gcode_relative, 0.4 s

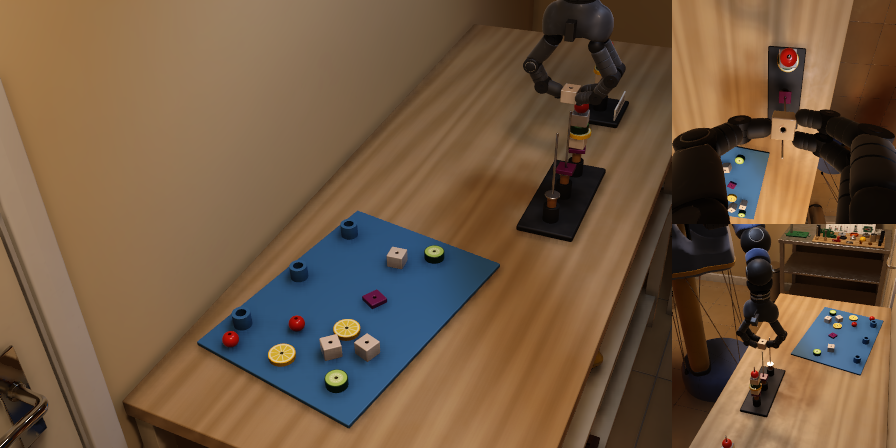R 86 -1067 213, 0 0 -100, -84 55 0, 24, tips 0 -25 158, 15 22 160, -15 21 159. Base. Camera 545 177 897, -3 -81 -58, -99 9 -8

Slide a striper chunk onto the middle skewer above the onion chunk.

G91 G1 X-4.2 Y-1.8 Z-7.2 A0.2 B-0.3 C0.0 S9.0
